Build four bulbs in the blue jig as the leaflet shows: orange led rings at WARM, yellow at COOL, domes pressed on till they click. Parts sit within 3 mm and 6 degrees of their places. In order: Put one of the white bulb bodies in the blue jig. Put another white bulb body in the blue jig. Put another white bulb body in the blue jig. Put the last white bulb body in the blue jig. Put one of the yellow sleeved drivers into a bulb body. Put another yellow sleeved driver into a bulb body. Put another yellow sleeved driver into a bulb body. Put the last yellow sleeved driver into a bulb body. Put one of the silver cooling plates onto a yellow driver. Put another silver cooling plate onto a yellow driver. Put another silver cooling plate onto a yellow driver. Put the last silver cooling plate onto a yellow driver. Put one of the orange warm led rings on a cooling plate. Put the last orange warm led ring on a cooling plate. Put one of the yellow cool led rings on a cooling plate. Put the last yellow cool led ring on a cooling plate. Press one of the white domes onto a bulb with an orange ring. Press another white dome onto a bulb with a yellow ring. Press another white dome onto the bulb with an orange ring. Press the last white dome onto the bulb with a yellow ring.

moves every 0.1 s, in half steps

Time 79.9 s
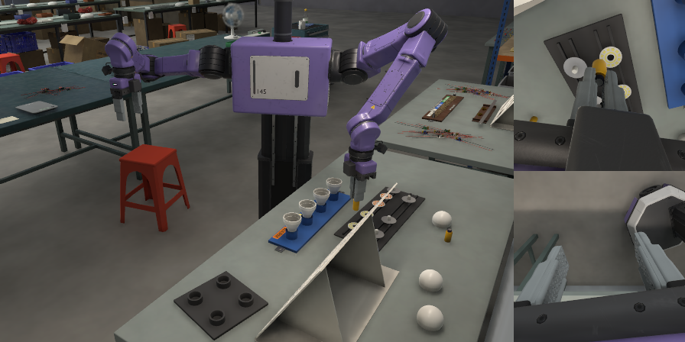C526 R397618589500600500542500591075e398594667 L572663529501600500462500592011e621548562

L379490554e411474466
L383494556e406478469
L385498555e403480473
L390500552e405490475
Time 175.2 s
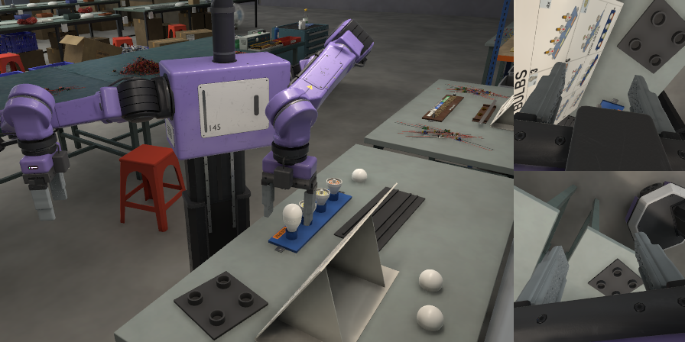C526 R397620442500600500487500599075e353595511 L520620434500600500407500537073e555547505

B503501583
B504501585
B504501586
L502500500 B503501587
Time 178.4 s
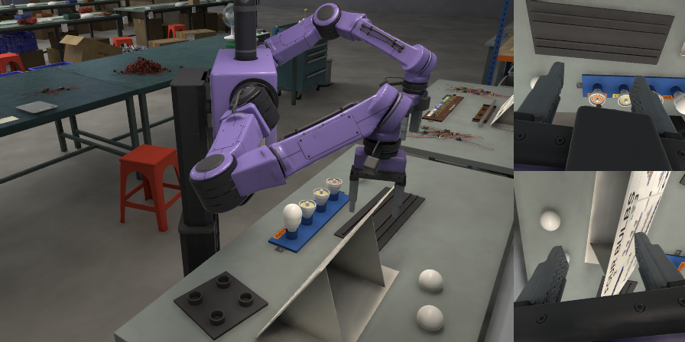C526 R561621438500600500404500526075e483595424 L614623552500600500431500428076e561547612

L483552574
L482564590
L481570596e497508577
L481572598e497514577
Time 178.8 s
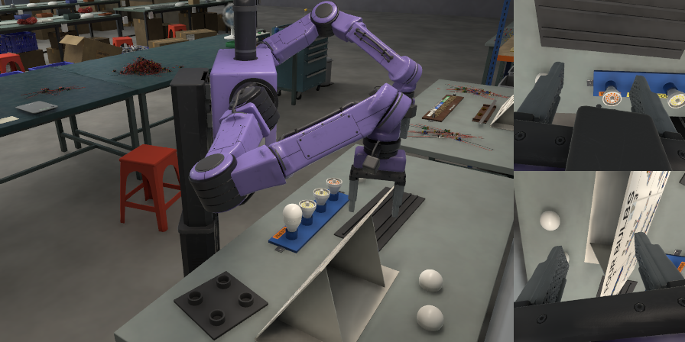C526 R561620438500600500404500526075e483595424 L611635568500600500431500428076e560547624

L479572596e496516573
L481572596e493518568
L481574596e492522564
L483574597e490524563
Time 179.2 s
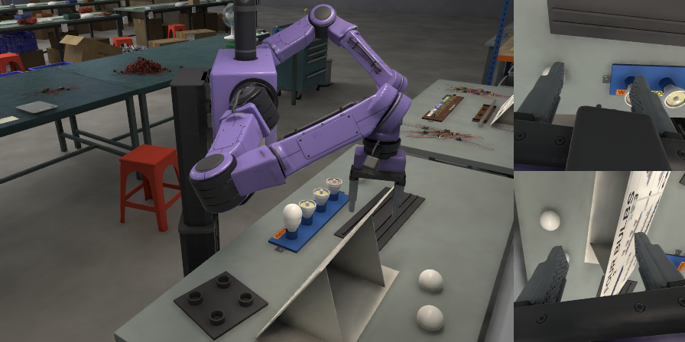C526 R561621438500600500404500526075e483595424 L608646583500600500431500428076e559550637

L483572597e488526561
L483572597e488528559
L481572596e487530557
L481570596e485532554
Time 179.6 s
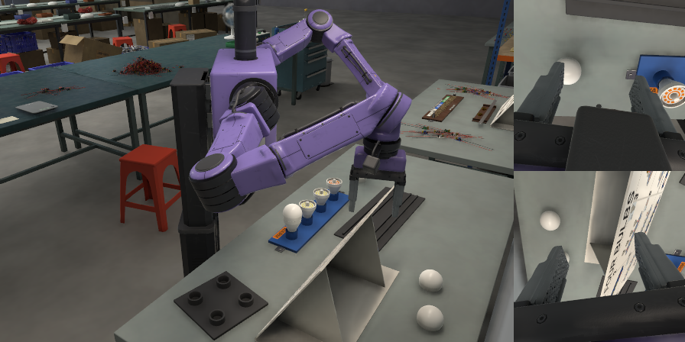C526 R561620438500600500404500526075e483595424 L605661603500600499431499428076e557555648

L479570596e481534555
L481568594e480532551
L481562586e481532545
L485550568e485526534
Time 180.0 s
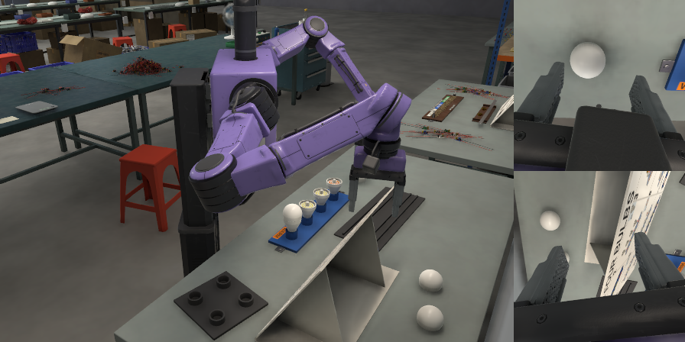C526 R561620438500600500404500526075e483595424 L602673619500600499431499428076e554561658

L491534547e489518522
L495518524e496510511
L498506510
hold
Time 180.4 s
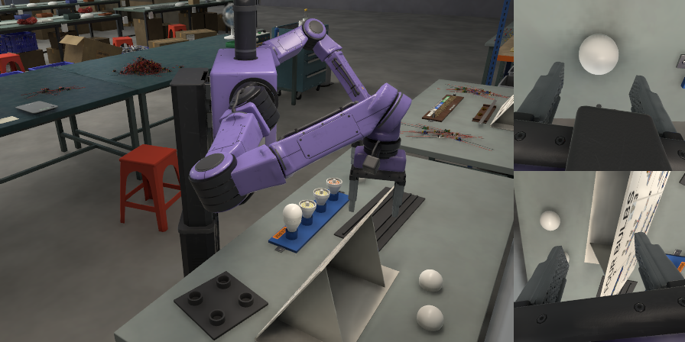C526 R561620438500600500404500526075e483595424 L601677624500600500431499428076e553564661

hold
hold
L502514500502500498497
L504532499
L504556499
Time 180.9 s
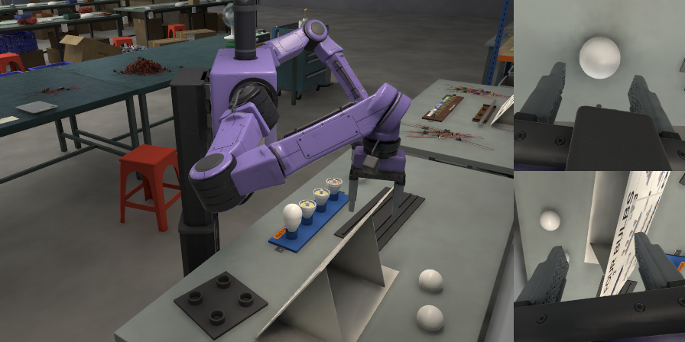C526 R560620438500600500404500526075e483595424 L601680624500600501431501428073e554565660

L502572498
L500572500e521546486
L500560502
L500542500
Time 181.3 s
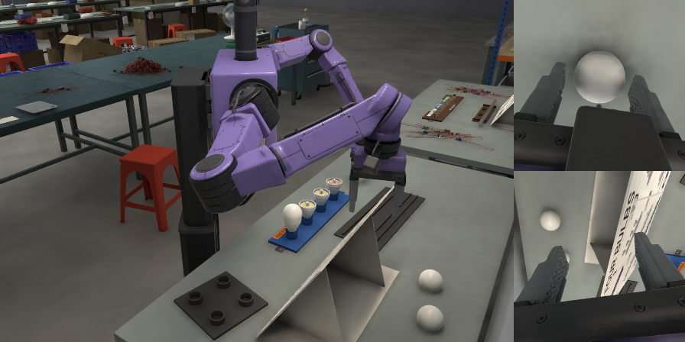C526 R561620438500600500404500526075e483595424 L602692624500600501431501428073e558573657

L500528500
L500516500
L500506500
hold
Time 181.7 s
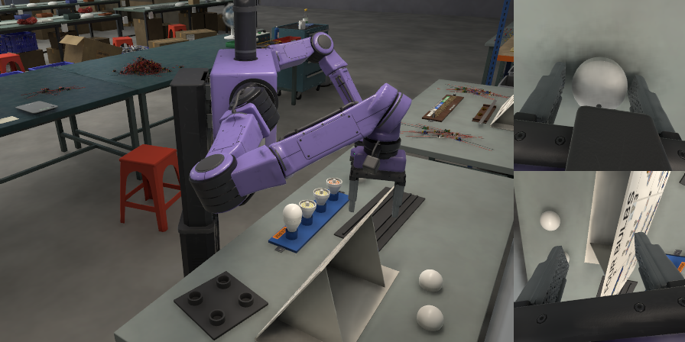C526 R561620438500600500404500526075e483595424 L602695624500600501431501428073e559575656

hold
L500500500500500500460
L500500500500500500460
L500500500500500500460
L500500500500500500490
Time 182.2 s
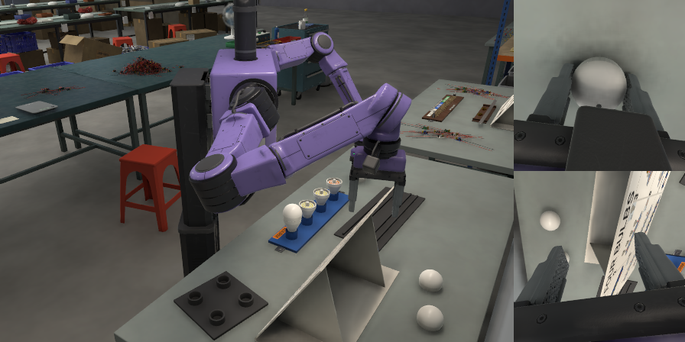C526 R561620438500600500404500526075e483595424 L602695624500600501431501428057e559575656

L500500500500500500490
L500500500500500500490
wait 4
L498480500500502500500
L496458497500506500500
L487432485500514500500
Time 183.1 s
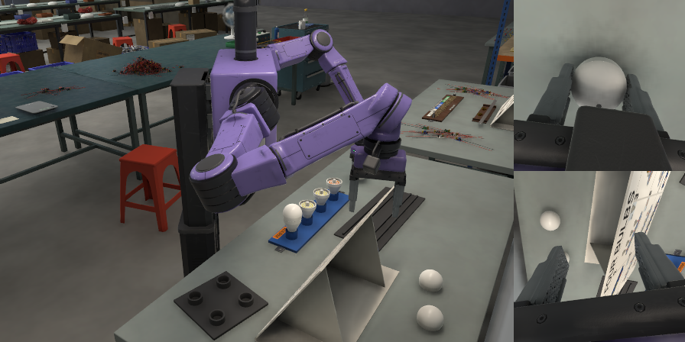C526 R561620438500600500404500526075e483595424 L601691623501600501429501429057e558573656

L474418468500522500500e477446514
L456416444500528500500e476442509
L443422426500532502500
L431436413500534502500
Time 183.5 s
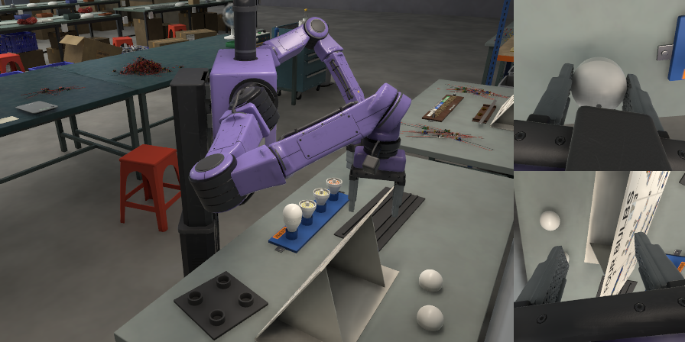C526 R560620438500600500404500526075e483595424 L593676613501600500418501443057e554562658

L427448406500534502500
L422460401500536502500e509462463
L420466401500536502500e515470456
L418474400500536502500e519476447
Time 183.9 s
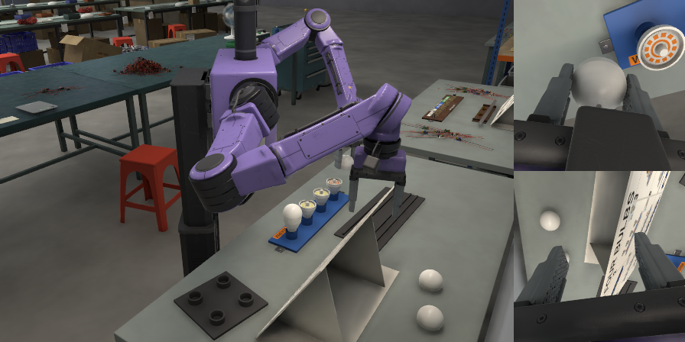C526 R561620438500600500404500526075e483595424 L579668596501600501407501462057e555555651

L418482400500536500500e523480435
L418490396500536500500
L421492395498538502500
L423494395498538502500
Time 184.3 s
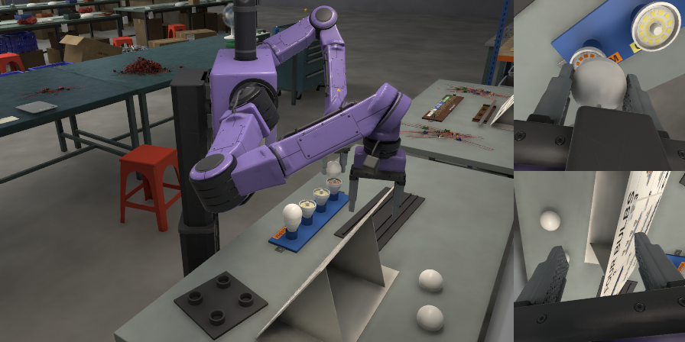C526 R561620438500600500404500526075e483595424 L564666577501600501401501485057e560551637

L423492393498538502500e524502407
L423490393500538500500e521506404
L426488392500538500500
L429490396498536502500
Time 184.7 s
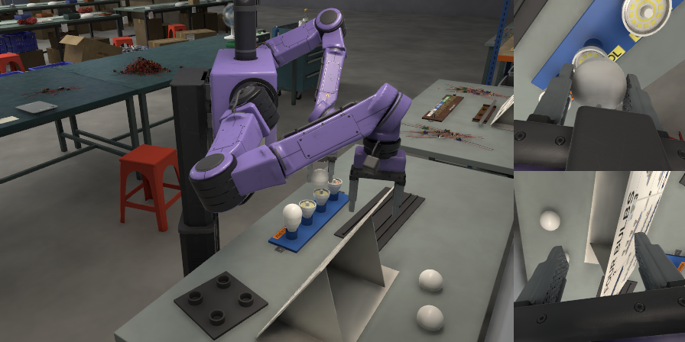C526 R561620438500600500404500526075e483595424 L550665558501600501400501509057e563552619

L434488401498534502500
L446490422498528502500
L462494446498520500500e499512453
L479496471498512500500
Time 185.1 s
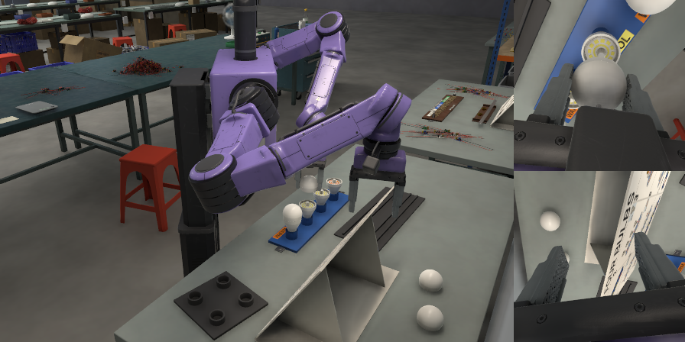C526 R560621438500600500404500526075e483595424 L541663545500600500403500525057e563553605

hold
hold
L502500500
hold
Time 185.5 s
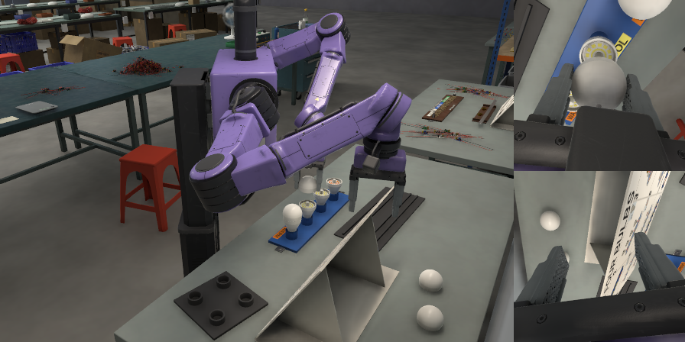C526 R561620438500600500404500526075e483595424 L541663544500600500404501526057e563554604

hold
hold
hold
L502500500
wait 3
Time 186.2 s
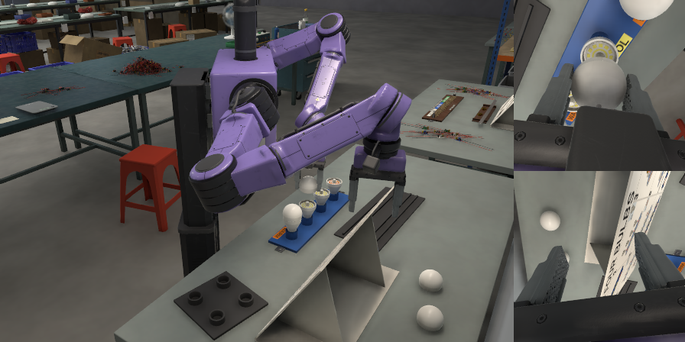C526 R561620438500600500404500526075e483595424 L541663544501600500404501526057e563554604

L500518500
L500538500502500502500
L498554500
L498556498
